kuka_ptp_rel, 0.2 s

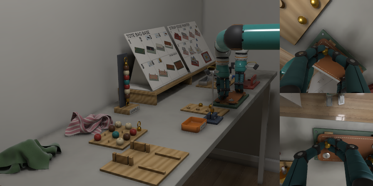R joints 70 63 -58 123 79 -91 -13, 386 -184 42, -1 0 -100, 6 100 0, 5, tips 0 -12 144, 12 11 145, -12 11 145. L joints 103 26 -86 84 -88 77 18, 458 -49 43, 0 0 -100, 48 -88 0, 6, tips 0 12 144, 12 -11 146, -12 -11 146. Torso joints 455. Base. Camera 272 1489 484, 34 -90 -27, -94 -35 -3

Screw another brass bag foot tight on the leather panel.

R: PTP_REL {A1 -1.63, A2 -0.51, A3 1.84, A4 0.10, A5 -0.63, A6 -0.99, A7 25.29}
R: GRIP(0.0)
L: PTP_REL {A1 -0.19, A2 -0.41, A3 0.33, A4 -0.38, A5 -0.13, A6 0.59, A7 -25.72}
L: GRIP(0.0)
L: SET_thumb({thumb_x 0.0, thumb_y 1.0, thumb_z 1.0})
L: SET_index({index_x 0.0, index_y 0.0, index_z 1.0})
L: SET_middle({middle_x 0.0, middle_y 0.0, middle_z 1.0})
